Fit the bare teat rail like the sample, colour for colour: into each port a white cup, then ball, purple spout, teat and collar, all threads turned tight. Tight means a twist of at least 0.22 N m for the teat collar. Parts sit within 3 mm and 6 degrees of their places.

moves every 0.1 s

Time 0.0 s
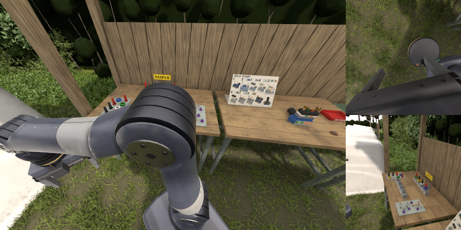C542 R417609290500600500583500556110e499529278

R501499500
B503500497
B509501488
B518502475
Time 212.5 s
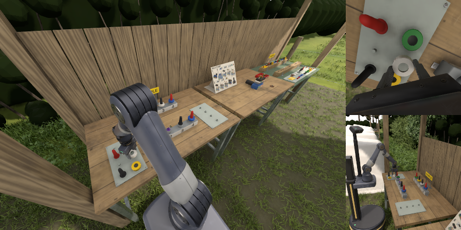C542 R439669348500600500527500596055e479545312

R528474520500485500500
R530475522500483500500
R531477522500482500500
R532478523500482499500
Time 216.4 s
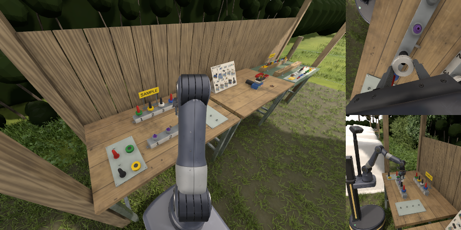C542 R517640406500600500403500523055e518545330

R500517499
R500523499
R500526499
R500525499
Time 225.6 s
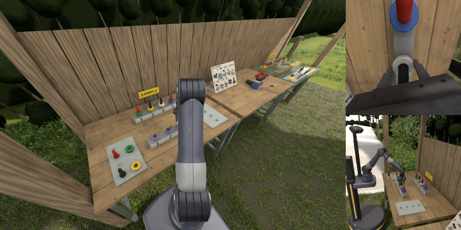C542 R509659407499600500571501430055e511550338

R500500500500552499500
R500500500500552499500
R500500500500552499500
R500500500499552499500
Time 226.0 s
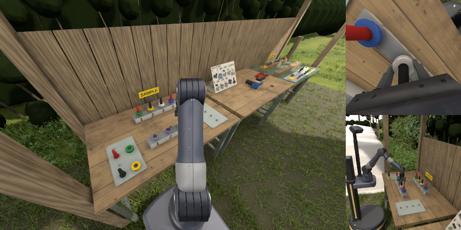C542 R509659407500600501500501400055e511550338

R500499500499552499500
R500499500499551500500
R500499500500552500500
R500499500500552500500
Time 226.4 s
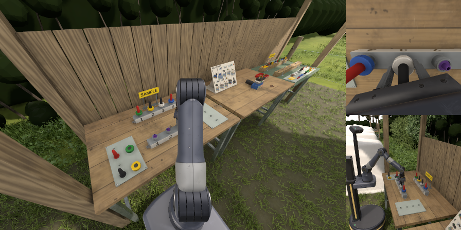C542 R517661406500600500429500430055e518552338

R500499500500551500500
R500499500500549500500
R500499500500531500500
hold
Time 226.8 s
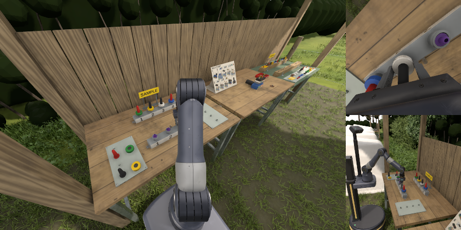C542 R517661406500600500402500479055e518552338

hold
hold
R500499500500492500510
R500499500500481500508
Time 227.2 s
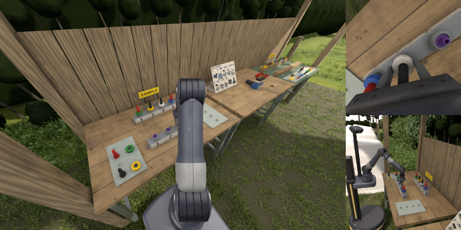C542 R517661406500600500404500471063e518552338

R500499499500466500500
R500500499500454500500
R500500499499450500500
R500500499499449500500
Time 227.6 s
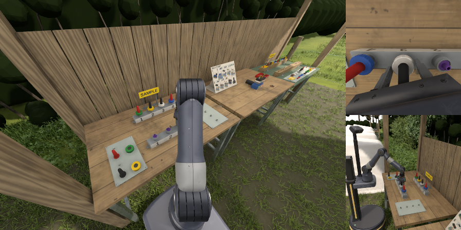C542 R517661406501600500445500417063e518552338

R501499499500448501500
R501499499500449501500
R500499499500449500500
R500500499500448500500
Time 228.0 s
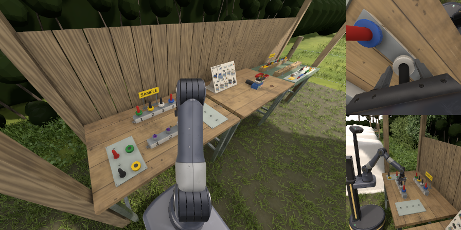C542 R517661406500600500519500402063e518552338

R500499499500448500500
R500499499500448500500
R500499499500449500500
R500500499500449500500
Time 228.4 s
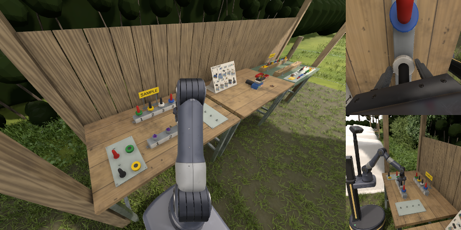C542 R517661406500600500583500444063e518552338

R500500499500449500500
R500500499500449500500
R500499499499449500500
R501499500499448500500
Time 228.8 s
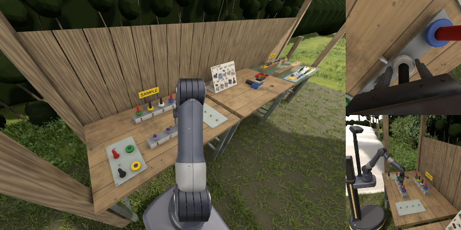C542 R517661406500600500598500519063e518552338

R500499500500448501500
R500499499500449501500
R500499499500449500500
R501500499500448500500
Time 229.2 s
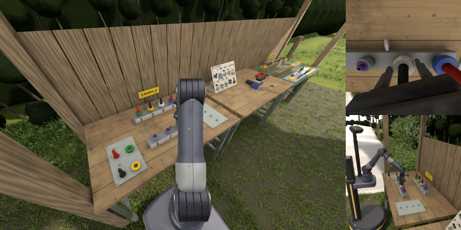C542 R517661406500600500557500582063e518552338

R500500499500448500500
R500499499500448500500
R500499499500448500500
R500499499500452500500
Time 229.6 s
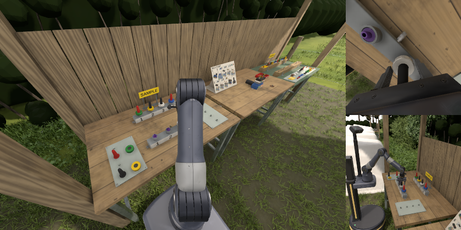C542 R517661406500600499482501598063e518552338

R500499499500470500500
hold
hold
hold
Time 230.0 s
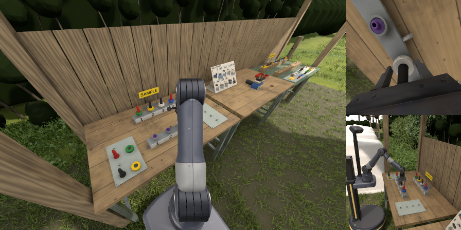C542 R517661406500600500465501594063e518552338

R501500500500507500483
R501500500500516500500
R500500499501531500500
R500499499501544500500
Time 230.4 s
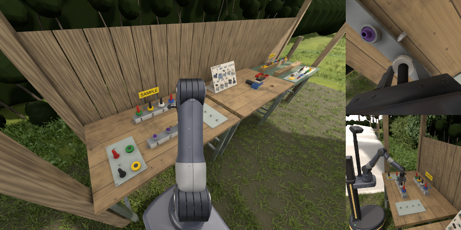C542 R517661406500600499500501600055e518552338

R500500500501550500500
R500500500501552500500
R500500500501552500500
R500500500501552500500
